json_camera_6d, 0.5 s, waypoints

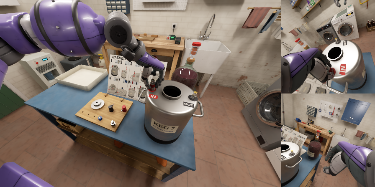R 405 3 190, -25 51 83, 21 -80 56, 20, tips 15 29 125, 24 64 125, 6 64 125, -10 40 66. L 48 -35 389, 1 73 68, -95 22 -23, 19, tips 20 -30 124, 23 -64 125, 6 -64 125, -10 -43 56. Base. Head 18 43. Camera 523, 0 -74 -68
{"right": {"position": [0.405, 0.003, 0.190], "rotation": [-0.945, -0.315, -0.091, 0.214, -0.803, 0.557], "gripper": 0.020, "thumb": [0.015, 0.029, 0.125], "index": [0.024, 0.064, 0.125], "middle": [0.006, 0.064, 0.125], "ring": [-0.010, 0.040, 0.066]}, "left": {"position": [0.048, -0.035, 0.389], "rotation": [0.317, 0.642, -0.698, -0.948, 0.220, -0.229], "gripper": 0.019, "thumb": [0.020, -0.030, 0.124], "index": [0.023, -0.064, 0.125], "middle": [0.006, -0.064, 0.125], "ring": [-0.010, -0.043, 0.056]}, "base": [0.000, 0.000, 0.000], "head": [0.322, 0.743]}

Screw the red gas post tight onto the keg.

{"right": {"position": [0.405, 0.004, 0.190], "rotation": [-0.946, -0.312, -0.087, 0.212, -0.800, 0.562], "gripper": 0.020, "thumb": [0.015, 0.029, 0.125], "index": [0.023, 0.065, 0.125], "middle": [0.006, 0.065, 0.125], "ring": [-0.010, 0.040, 0.066]}, "left": {"position": [0.048, -0.035, 0.389], "rotation": [0.634, 0.522, -0.570, -0.773, 0.425, -0.470], "gripper": 0.026, "thumb": [0.018, -0.025, 0.124], "index": [0.023, -0.067, 0.125], "middle": [0.006, -0.068, 0.125], "ring": [-0.010, -0.042, 0.058]}, "base": [0.000, 0.000, 0.000], "head": [0.311, 0.740]}
